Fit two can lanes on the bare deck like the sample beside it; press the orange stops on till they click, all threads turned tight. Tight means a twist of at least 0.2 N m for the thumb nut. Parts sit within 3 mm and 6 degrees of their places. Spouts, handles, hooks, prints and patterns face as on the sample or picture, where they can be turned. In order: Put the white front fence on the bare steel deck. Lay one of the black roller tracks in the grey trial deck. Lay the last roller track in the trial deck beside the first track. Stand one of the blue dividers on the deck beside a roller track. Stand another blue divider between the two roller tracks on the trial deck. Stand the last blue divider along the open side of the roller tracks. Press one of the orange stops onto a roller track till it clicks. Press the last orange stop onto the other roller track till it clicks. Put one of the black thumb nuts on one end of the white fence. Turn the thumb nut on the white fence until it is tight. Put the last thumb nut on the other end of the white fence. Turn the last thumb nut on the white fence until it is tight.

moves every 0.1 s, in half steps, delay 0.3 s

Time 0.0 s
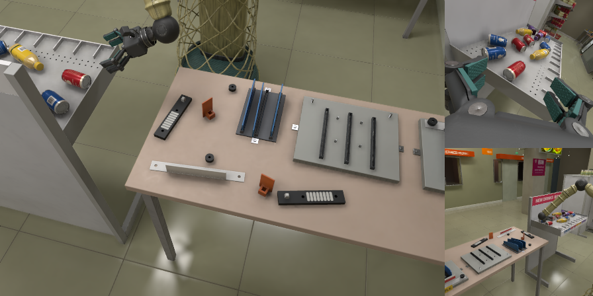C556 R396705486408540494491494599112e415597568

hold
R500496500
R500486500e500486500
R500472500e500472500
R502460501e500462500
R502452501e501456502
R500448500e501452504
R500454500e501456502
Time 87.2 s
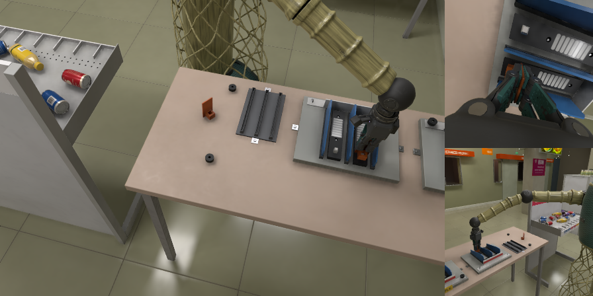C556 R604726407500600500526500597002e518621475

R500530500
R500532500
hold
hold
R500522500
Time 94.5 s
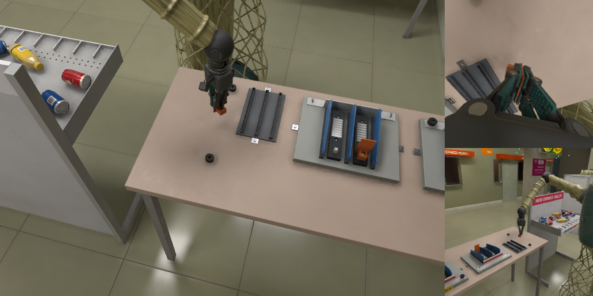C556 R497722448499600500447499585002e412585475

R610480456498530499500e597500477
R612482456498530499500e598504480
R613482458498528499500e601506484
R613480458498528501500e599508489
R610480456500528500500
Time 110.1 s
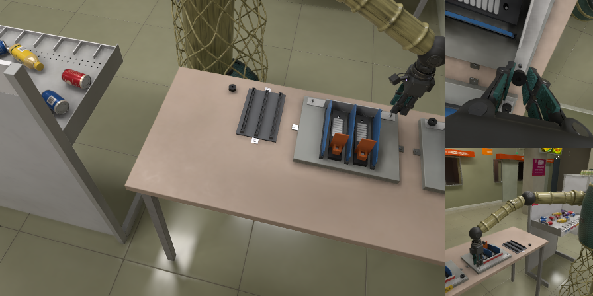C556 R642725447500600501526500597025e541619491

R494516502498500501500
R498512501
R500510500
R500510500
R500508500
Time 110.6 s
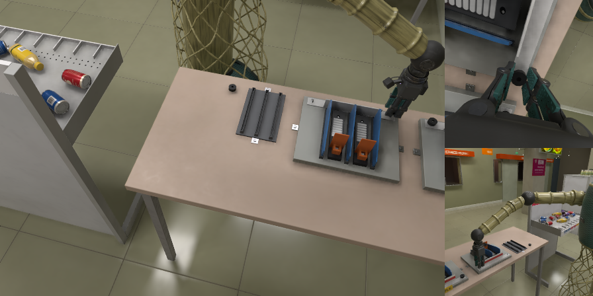C556 R639730447499600500526500597025e540620490

hold
hold
hold
R500506500e496510495
R500510500500506500500e499508498
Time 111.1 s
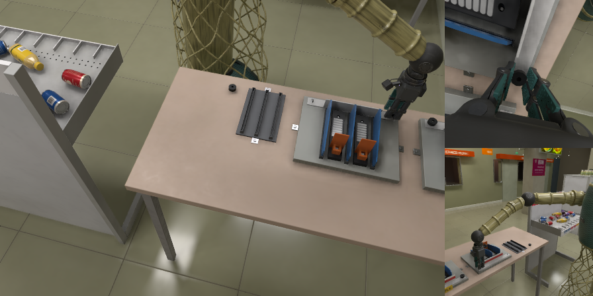C556 R640732447500600500526500597025e541621490

R500510500500544500500e514492513
R500504500500584500500
R498504501500602500500
R498504501500604500500
R498504501500606500500
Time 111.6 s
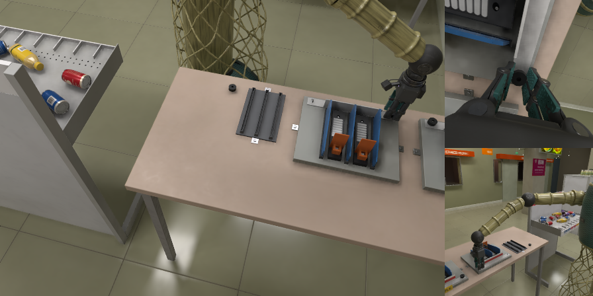C556 R640733447500600500547500588025e543620492

R498504501500606500500
R498504501500574500500e505496505
R498504501500530500500
hold
hold
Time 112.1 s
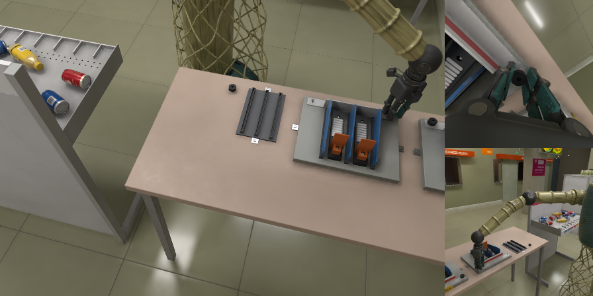C556 R640733447500600500599500512025e546617495

R500500500
hold
hold
hold
R500500500500500500500
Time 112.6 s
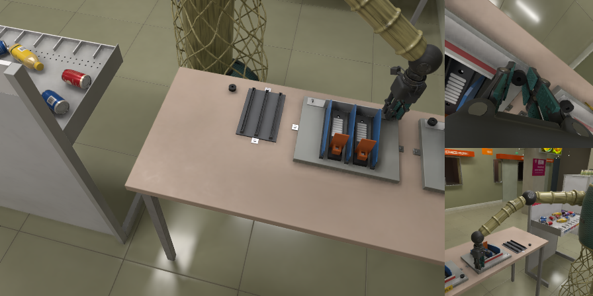C556 R640733447500600500600500505025e546617495

hold
hold
hold
R500500500500500500510
R500500500500500500508
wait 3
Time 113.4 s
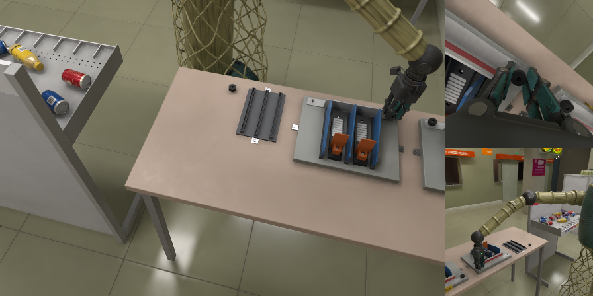C556 R640733447500600500600500505034e546617495

R504500501
R507500502
R505502517
R499500534
R492500531
R485498513
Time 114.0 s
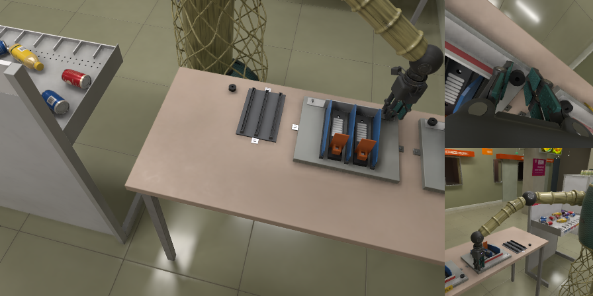C556 R640733448500600500600500505034e546617495

R487498485
R494500464
R500502454
R501502452
R508500469
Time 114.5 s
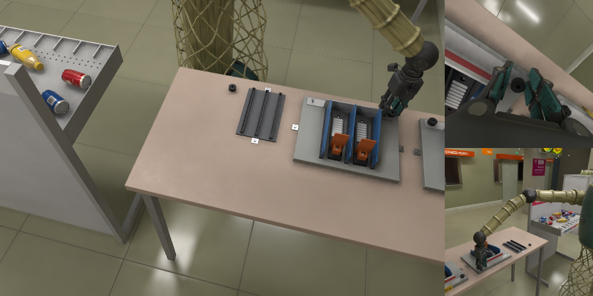C556 R639733449500600500600500506034e545614494

R513500488
R513500517
R504500536
R498498544
R499498546e495466497
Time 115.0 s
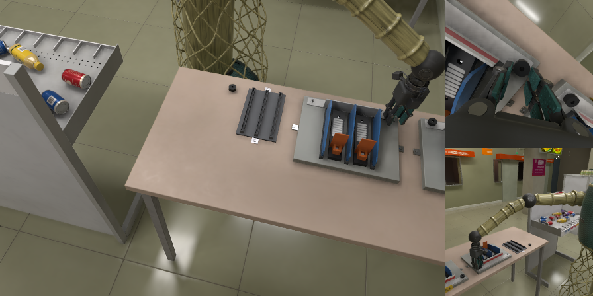C556 R641734444500600500600500505034e547621496

R492498529e487474491
R485500513e489480491
R485498485e491496492
R495498466e496522493
R500498454
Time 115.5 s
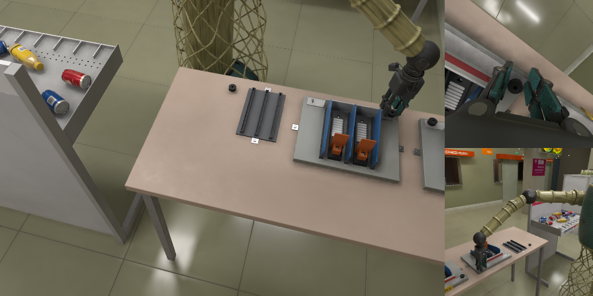C556 R639734452500600500600500505033e545613495

R500498450
R507500467
R514500490
R513500517
R504500536
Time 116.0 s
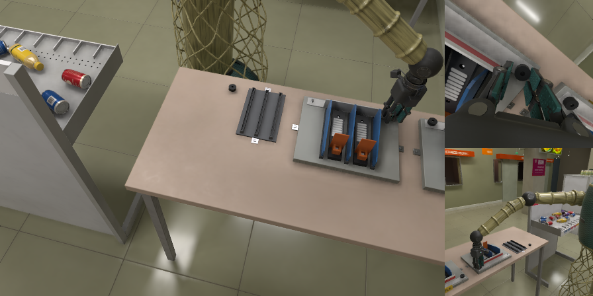C556 R640733442500600501600500505033e546621495

R500500546
R497500547
R492500531
R484498511
R485498483
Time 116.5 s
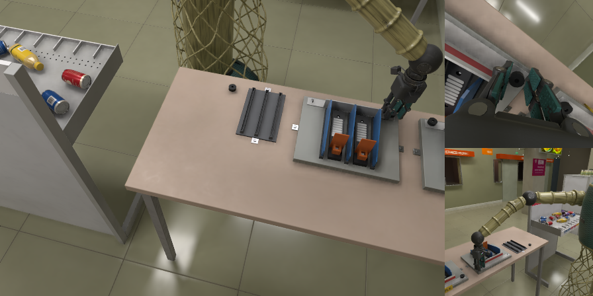C556 R640734451500600500600500505033e547615496

R494498464
R500502454
R501500452
R508500469
R513500488
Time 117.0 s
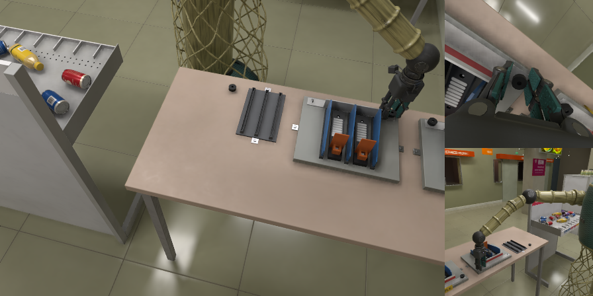C556 R639733445500600500600500506034e545616494

R513500517
R506500536e500478500
R498498544e492464494
R497498549
R491500534
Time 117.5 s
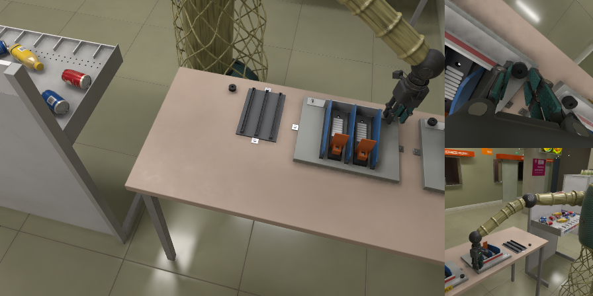C556 R640734445500600500600500505034e547620496

R484498511
R487500483
R496500464
R500500454
R499500452
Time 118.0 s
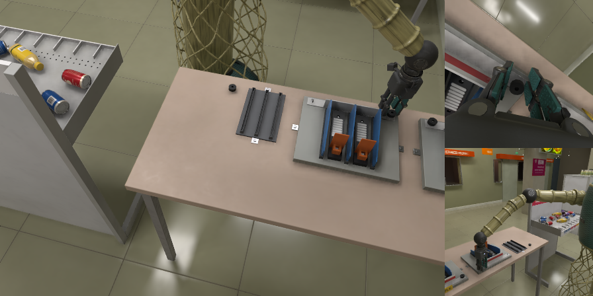C556 R639733450500600500600500506034e545613494

R500500469
hold
hold
hold
R506500500
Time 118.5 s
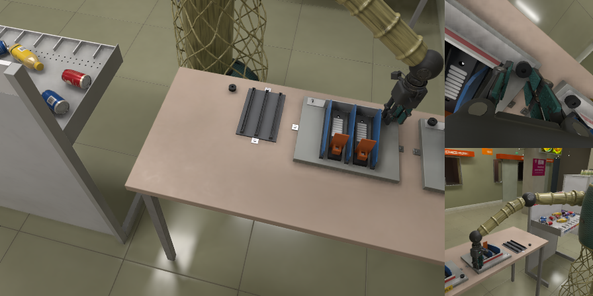C556 R639734442500600500600500505034e545620494

R514500504
R512500521
R505500538
R499498546
R497498547
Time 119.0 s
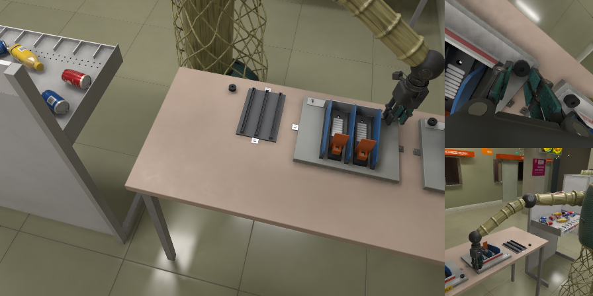C556 R641734444500600500600500505034e547621496

R489498526e489474491
R483498507
R488498480
R498500463
R500498454
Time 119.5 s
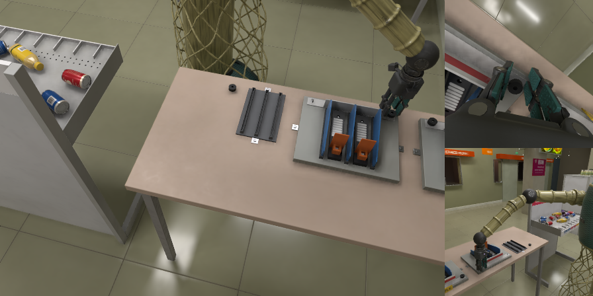C556 R639734452500600500600500506034e545613494

R501498454
R508500471
R515500494
R512500521
R503500539
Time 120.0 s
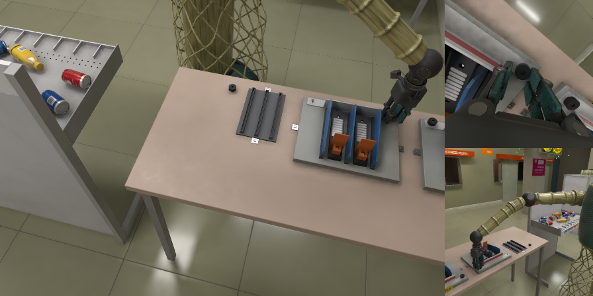C556 R639734442500600501600500505033e546621495

R499498546
R496498545
R489498526
R486500508
R488500480e488508489
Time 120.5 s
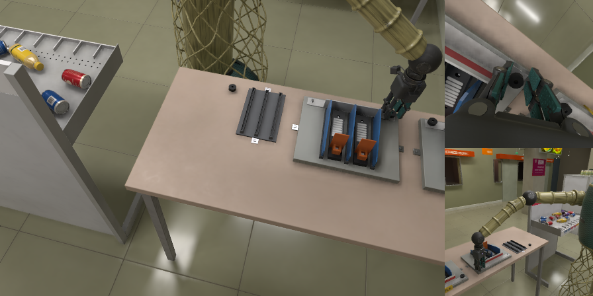C556 R640734452500600500600500505033e547615496

R495500462e495530491
R499500452e496538495
R501500454
R506500471
R515500494
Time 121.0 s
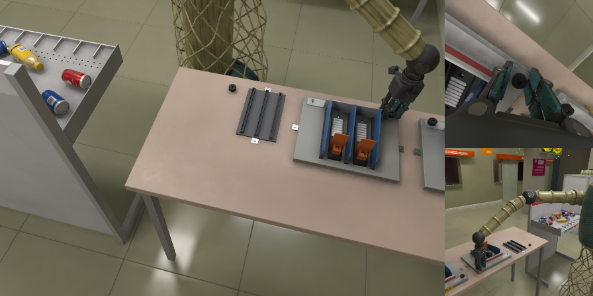C556 R639734445500600500600500506034e545618494

R512500520
R505500540
R499498548
R496498543
R489498526
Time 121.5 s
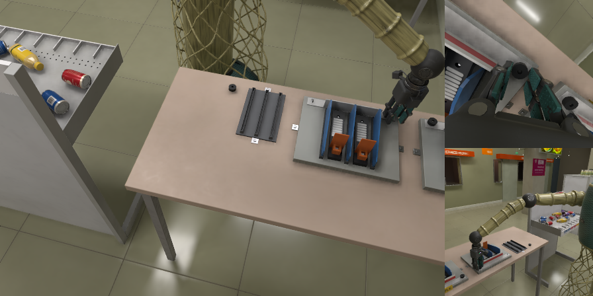C556 R641734446500600500600500505034e547620495

R483500507
R488500480
R497500461
R499500452
R502500456
